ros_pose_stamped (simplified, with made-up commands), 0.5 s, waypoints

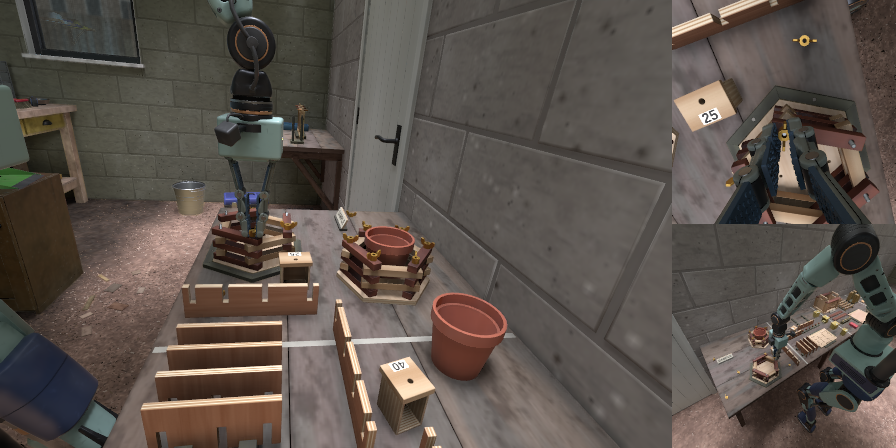R 330 301 99, 0 0 -100, -100 6 0, 11. Base. Camera 379 -252 334, 16 91 -38, 99 -14 8
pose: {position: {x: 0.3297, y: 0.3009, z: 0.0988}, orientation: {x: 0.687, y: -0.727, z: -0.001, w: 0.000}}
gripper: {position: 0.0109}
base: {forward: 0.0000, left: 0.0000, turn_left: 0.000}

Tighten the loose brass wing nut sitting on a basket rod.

pose: {position: {x: 0.3308, y: 0.3010, z: 0.0989}, orientation: {x: 0.806, y: -0.592, z: -0.001, w: 0.000}}
gripper: {position: 0.0381}
base: {forward: -0.0001, left: 0.0001, turn_left: 0.000}
